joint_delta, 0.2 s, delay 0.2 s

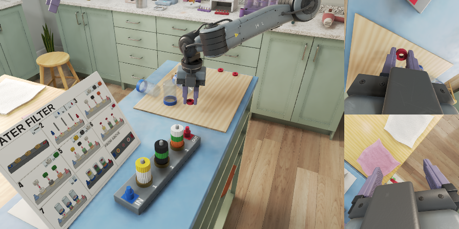R joints -8 2 12 128 23 -92 -17, 429 -382 352, 46 -14 -88, -29 -96 0, 94. L joints -19 24 -20 106 -54 -72 122, 231 190 101, 0 -1 -100, 66 -75 1, 25. Torso joints 758. Base. Camera 839 780 638, -54 -61 -58, -74 67 -1

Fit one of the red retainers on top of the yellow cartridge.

L591317748415284384415491 B500500500
